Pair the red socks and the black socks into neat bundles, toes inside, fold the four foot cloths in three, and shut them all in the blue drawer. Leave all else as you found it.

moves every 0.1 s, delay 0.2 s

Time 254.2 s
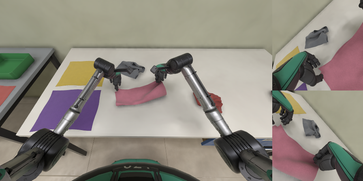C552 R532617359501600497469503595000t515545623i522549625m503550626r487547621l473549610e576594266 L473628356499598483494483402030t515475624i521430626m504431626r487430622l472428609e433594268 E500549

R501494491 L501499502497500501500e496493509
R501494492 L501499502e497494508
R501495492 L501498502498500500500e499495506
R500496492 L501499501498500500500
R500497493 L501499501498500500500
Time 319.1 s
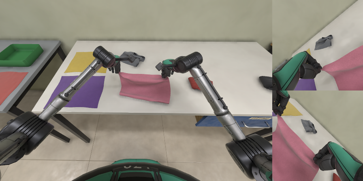C552 R539608358498599512483488598000t515546622i522549625m503551626r487547621l473549610e585593260 L474610366500599512501512401000t514454623i522449626m505454624r488453622l473451609e420586274 E500549

R499486472509499501500 L498487472509500500500
R500488472509500502500 L498489472509500500500
R499491472509500502500 L498492472509500500500
R499495472508500502500 L499496472509500500500
R499499472508500502500 L499500471508500500500e484502476
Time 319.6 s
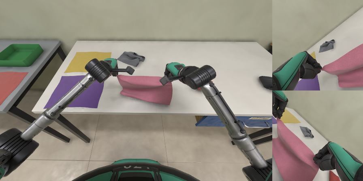C552 R539601345495595529483470594000t514546622i522549625m503551626r487547621l473549610e591595244 L473603352500596529501529404000t514454623i522449626m505454624r488453622l473451609e411589262 E500549

R499503471507500501500 L499503471508500500500
R499505471507500501500 L499505472507500501500
R498507471507500501500 L499508472507500501500
R499510471506500501500 L499509472507500500500
R499512472506500501500 L499511472506500500500
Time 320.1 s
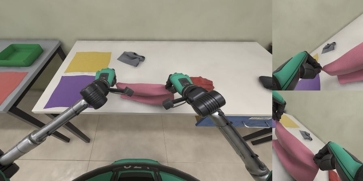C552 R538602328492590543484456588000t514546622i522549625m503551626r487547621l473549610e594594222 L473604336500590544500544410000t514454623i522449626m505454624r488453622l473451609e404590248 E500549

R499512474506500501500 L499512474506500500500
R499512476506500501500 L499512476506500500500
R499513478506501501500 L499512477506500500500e491495480
R499513480505500501500 L499512479505500500500
R499513482505500501500 L499513481505500500500
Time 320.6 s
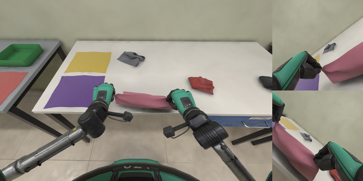C552 R538609316491584553485446583000t514546622i522549625m503551626r487547621l473549610e591589199 L472610323500584554500554416000t514454623i522449626m505454624r488453622l473451609e399589235 E500549

R500514484505500501500 L500513483505500500500
R500515485504501501500 L500514484504500500500
R500514487504500501500 L499514485504500500500
R499514488504500501500 L499514486504500500500
R499514489503500500500 L500514489503500500500
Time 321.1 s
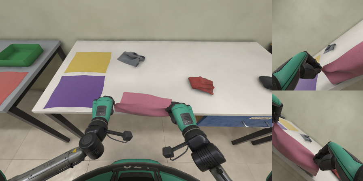C552 R537615309490580559486440579000t514546622i522549625m503551626r487547621l473549610e580583184 L472616315500580560500560420000t514454623i522449626m505454624r488453622l473451609e397587226 E500549

R500513491503500500500 L500513490503500500500
R500511493503500501500 L500511491503500500500
R500510494502500501500 L499509493
L499505496501500500500
R500502499 L500502499
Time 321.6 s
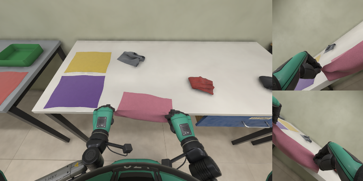C552 R537622304489577563487436576000t514546622i522549625m503551626r487547621l473549610e568580177 L472622310500577564500564423000t514454623i522449626m505454624r488453622l473451609e397586222 E500549

hold
hold
hold
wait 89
R500497503 L500497502
R501494505 L500493505
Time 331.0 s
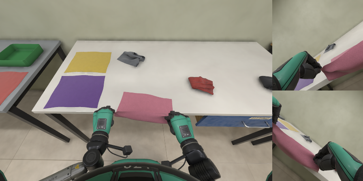C552 R537622304489577563487436576000t514546622i522549625m503551626r487547621l473549610e568580176 L472623310500577564500564423000t514454623i522449626m505454624r488453622l473451609e397586222 E500549

R501491508 L501491507
R501490509 L501490508
R501489510 L501489509
R501488511 L500487510
R501487512 L501486511
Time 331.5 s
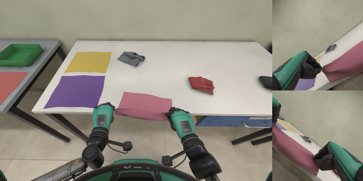C552 R538618308489577563487436576000t514546622i522549625m503551626r487547621l473549610e573582180 L472618314500577564500564423000t514454623i522449626m505454624r488453622l473451609e397587224 E500549

R501486513e519507516 L501485511e500500510
R501485514e520507518 L501484512
R501484515e518507520 L501483513
R501484515e517508521 L501483513
R501483515e517507522 L501482513
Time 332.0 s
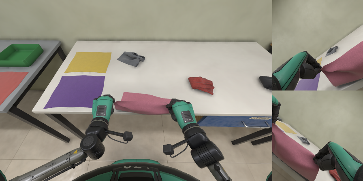C552 R538611315489577563487436576000t514546622i522549625m503551626r487547621l473549610e583586189 L473611320500577564500564423000t514454623i522449626m505454624r488453622l473451609e398588229 E500549

R502483516 L501482514
R502482517 L501481514
R501482517 L501482514
R501481517501501500500 L501481514501501500500
R501481516501502500500 L501481514
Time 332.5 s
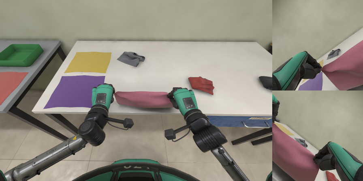C552 R539600324489577563487436576000t514546622i522549625m503551626r487547621l473549610e591590202 L473600328500577564500564423000t514454623i522449626m505454624r488453622l473451609e399589234 E500549

R501481516500502499500 L501481514500501500500
R501482516 L501481514500501500500
R501482517500501500500 L502482514500502500500
R501483516500502500500 L502482513
R501483515 L501482513e501497516
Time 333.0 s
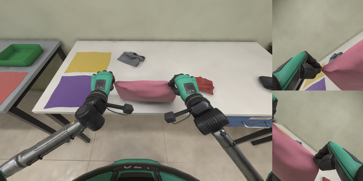C552 R539592332491577564489436576000t514546622i522549625m503551626r487547621l473549610e593594215 L474592334501577564498564423000t514454623i522449626m505454624r488453622l473451609e401590242 E500549

R501484514500501500500 L501483512500501500500e501497516
R501484514500501500500 L501485511
R501486513 L501486510500501499500
R501486512501501500500 L501486510
R501487511 L501487509500501500500
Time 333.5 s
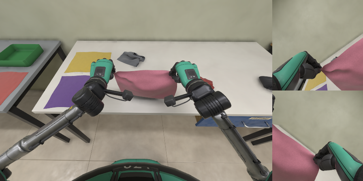C552 R540583340492577564490436576000t514546622i522549625m503551626r487547621l473549610e593596227 L474583341503577564497564423000t514454623i522449626m505454624r488453622l473451609e403589249 E500549

R501488509500501500500 L501488507
R501490508500501500500 L500490506500501500500
R501493507500501500500 L500492506
R500496504
hold
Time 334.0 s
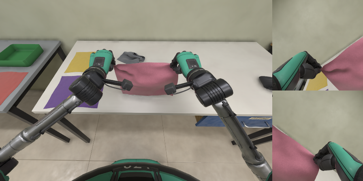C552 R540578345493577564492436576000t514546622i522549625m503551626r487547621l473549610e592596235 L475578345503577564496564423000t514454623i522449626m505454624r488453622l473451609e404588254 E500549

hold
hold
R500499500
hold
hold
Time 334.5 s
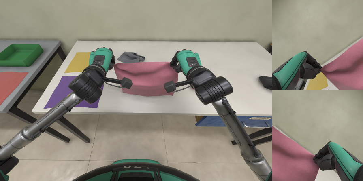C552 R540578345493577564492436576000t514546622i522549625m503551626r487547621l473549610e592596235 L475578345503577564496564423000t514454623i522449626m505454624r488453622l473451609e404588254 E500549

hold
L500499500
hold
hold
hold
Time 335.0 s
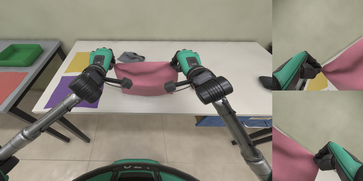C552 R540578345493577564492436576000t514546622i522549625m503551626r487547621l473549610e592596235 L475578345503577564496564423000t514454623i522449626m505454624r488453622l473451609e404588254 E500549

hold
hold
hold
hold
hold
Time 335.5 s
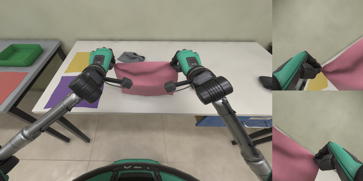C552 R540578345493577564492436576000t514546622i522549625m503551626r487547621l473549610e592596235 L475578345503577564496564423000t514454623i522449626m505454624r488453622l473451609e404588254 E500549

hold
hold
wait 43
R500499503e503498505 L500498503
R500498507 L500497506
R501498510 L500496508
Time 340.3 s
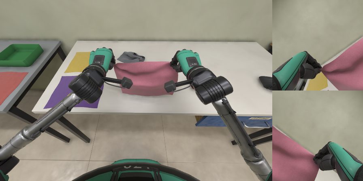C552 R540578346493577564492436576000t514546622i522549625m503551626r487547621l473549610e592596236 L475577346503577564496564423000t514454623i522449626m505454624r488453622l473451609e404588255 E500549

R501499511 L500496509
R500499512 L500496511
R500499513 L500497512
R500500514 L499500512
R500502514 L500502513
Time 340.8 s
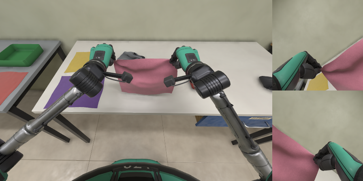C552 R540577351493577564492436576000t514546622i522549625m503551626r487547621l473549610e592596242 L475576350503577564496564423000t514454623i522449626m505454624r488453622l473451609e406588258 E500549

R500505514 L500505514e501498506
R500508514 L500507514
R500509514 L500509514
R500509514 L500510514
R500509514 L500510515
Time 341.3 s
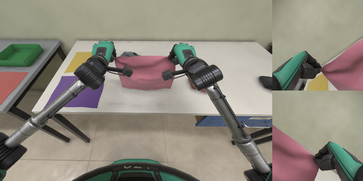C552 R540580358493577564492436576000t514546622i522549625m503551626r487547621l473549610e590596246 L475578357503577564496564423000t514454623i522449626m505454624r488453622l473451609e408587261 E500549

R500510514 L500509515
R500510515 L500509514
R500510515 L500510514
R500511514 L500510514
R500511513 L500510514
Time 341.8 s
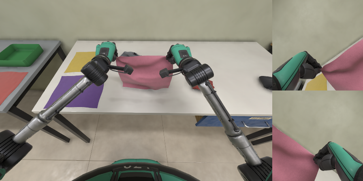C552 R540585367493577564492436576000t514546622i522549625m503551626r487547621l473549610e587596250 L475584366503577564496564423000t514454623i522449626m505454624r488453622l473451609e410588263 E500549

R500511513 L500511513
R500511513 L500511513
R500511512 L500511512
R500511512 L500511512
R501511511 L500510511
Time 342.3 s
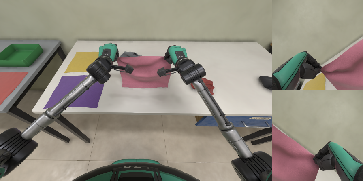C552 R540591373493577564492436576000t514546622i522549625m503551626r487547621l473549610e584596253 L475589372503577564496564423000t514454623i522449626m505454624r488453622l473451609e413589265 E500549

R501510510 L500510510e503498504
R500509509 L500510509
R500509509 L500510509
R500509508 L500509508
R500508507 L500507507
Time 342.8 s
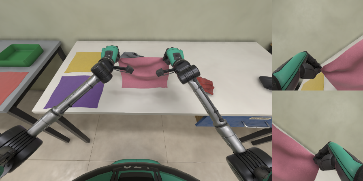C552 R540597379493577564492436576000t514546622i522549625m503551626r487547621l473549610e582597255 L475596378503577564496564423000t514454623i522449626m505454624r488453622l473451609e416589267 E500549

R500506505 L500506505
R500505504 L500505504
R500503502 L500503502
hold
hold
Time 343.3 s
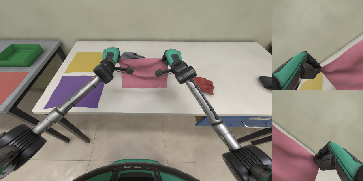C552 R540601382493577564492436576000t514546622i522549625m503551626r487547621l473549610e580597257 L475599381503577564496564423000t514454623i522449626m505454624r488453622l473451609e417589267 E500549

hold
hold
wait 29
R501502499 L501502498
R501504497 L501505497
R502506495 L502507495
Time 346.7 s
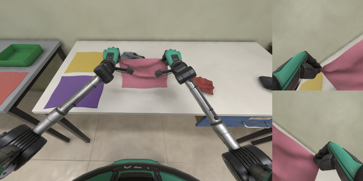C552 R541601382493577564492436576000t514546622i522549625m503551626r487547621l473549610e580597256 L475600381503577564496564423000t514454623i522449626m505454624r488453622l473451609e417589267 E500549

R503507494 L502509494
R503509493 L502510492
R502509493 L501511492
R501510492 L500511491
R500511491 L500512490
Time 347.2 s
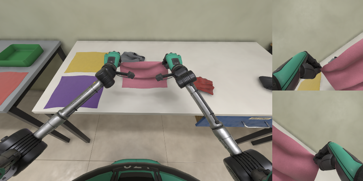C552 R542605379493577564492436576000t514546622i522549625m503551626r487547621l473549610e581598253 L476604378503577564496564423000t514454623i522449626m505454624r488453622l473451609e418591264 E500549

R500511490 L500512489
R500512489 L500513488
R500512488 L500513488
R500513488 L500513488e496503490
R500513488 L500513487
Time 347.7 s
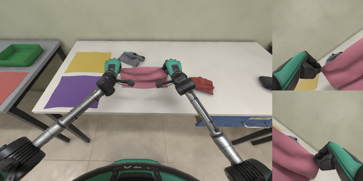C552 R542612373493577564492436576000t514546622i522549625m503551626r487547621l473549610e580600246 L476612371503577564496564423000t514454623i522449626m505454624r488453622l473451609e417594258 E500549

R500513487e500503486 L500514487
R500512487 L500514487
R499512486 L500513487
R500512486 L500512487
R500512486 L500512486
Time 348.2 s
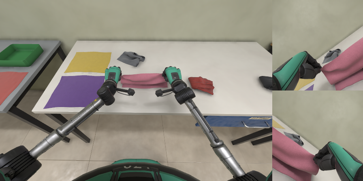C552 R542618367493577564492436576000t514546622i522549625m503551626r487547621l473549610e579602239 L476618365503577564496564423000t514454623i522449626m505454624r488453622l473451609e416596252 E500549

R500511487 L500511487
R500511487 L500510488
R500510488 L500510488
R500510488 L500509488
R500508489 L500508489
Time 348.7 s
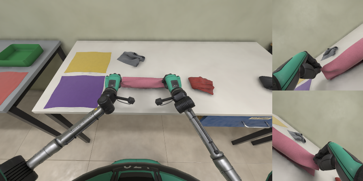C552 R542624360493577564492436576000t514546622i522549625m503551626r487547621l473549610e576603231 L476624358503577564496564423000t514454623i522449626m505454624r488453622l473451609e416598246 E500549

R500508490 L500507491
R500506492 L500506492
R500506493 L500505494
R500503496 L499503496
hold
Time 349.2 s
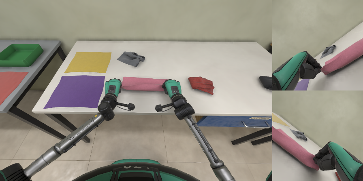C552 R542628355493577564492436576000t514546622i522549625m503551626r487547621l473549610e574603225 L476627354503577564496564423000t514454623i522449626m505454624r488453622l473451609e416598242 E500549

hold
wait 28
R500501497 L500502497
R500503494 L500504495e497499498
R500505491 L500505492
R500505490 L500506491
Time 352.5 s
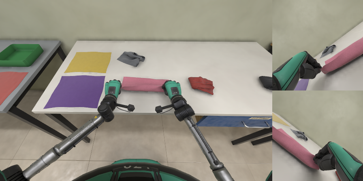C552 R542629354493577564492436576000t514546622i522549625m503551626r487547621l473549610e574603224 L476628352503577564496564423000t514454623i522449626m505454624r488453622l473451609e415598241 E500549

R500506488 L500507489
R500506487501500500500 L500507488501500500500
R500506486502500500500 L500507487503500500500
R501506486504500501500 L499507486504500500500
R500505486505500501500 L499506487504500500500
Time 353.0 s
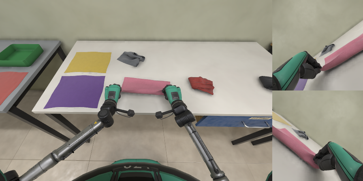C552 R542632348493576565492435576000t514546622i522549625m503551626r487547621l473549610e570603217 L476632347503576565496565424000t514454623i522449626m505454624r488453622l473451609e414599236 E500549

R500504487504501500500 L499505488504500500500
R500503489503501500500 L500504490504500500500
R501503492503500500500 L500503492503500500500
R501502495 L500501495
L500500498
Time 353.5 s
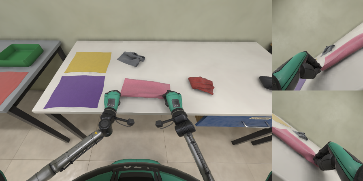C552 R542634342493571570493430571000t514546622i522549625m503551626r487547621l473549610e562602209 L475634341503571570496570429000t514454623i522449626m505454624r488453622l473451609e414599231 E500549

hold
hold
hold
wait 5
L500500500
hold
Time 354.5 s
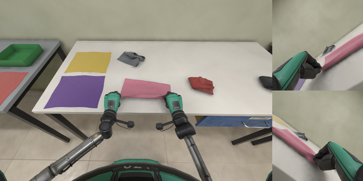C552 R542634341493571570492429570000t514546622i522549625m503551626r487547621l473549610e561602208 L475634340503571570496571429000t514454623i522449626m505454624r488453622l473451609e414599231 E500549

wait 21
Rm501508500r501508500l499506500
Rm502508500l499508501
Rm502508500r501508500l498510501
Rm501508499r501508499l499512501
Rm500508499r500508500l500512501
Rm500508498r500510501l500512500
Rm500509499r499511501l501512499
